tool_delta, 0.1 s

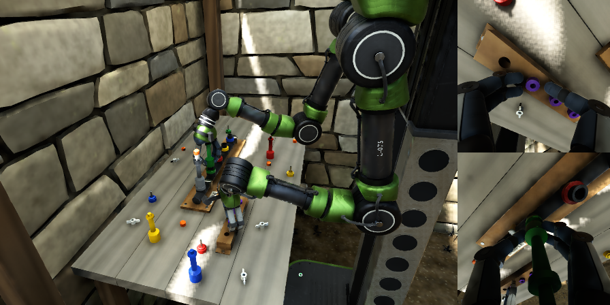R -103 575 954, 4 100 3, 78 -5 62, 23, tips 0 -19 143, 12 20 146, -12 21 146. L -22 645 689, 0 100 0, -31 0 95, 30, tips 0 24 129, 12 -23 131, -12 -23 131. Base. Camera 1476, -2 50 87, 100 5 0

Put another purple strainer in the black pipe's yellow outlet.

R500499521500500500485t500532483i500472488m500471488 L500500502500500500504t500503502i500500500m500500500 B500500500
